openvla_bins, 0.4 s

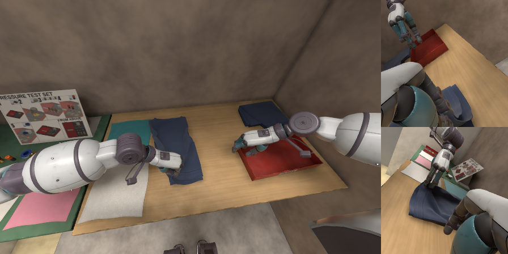R 241 117 610, -21 61 76, -97 -23 -8, 30, tips 21 23 153, 22 93 155, 9 54 93. L -77 208 608, 5 63 78, -98 17 -8, 0, tips 21 -46 154, 31 -64 155, 6 -61 154. Base. Camera 696, 0 -64 -77

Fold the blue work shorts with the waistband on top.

128 128 128 128 128 128 65 128 128 128 128 128 128 128 128 128 155 105 110 128 128 128 0 128 128 128 128 128 128 128 128 128 128 128 128
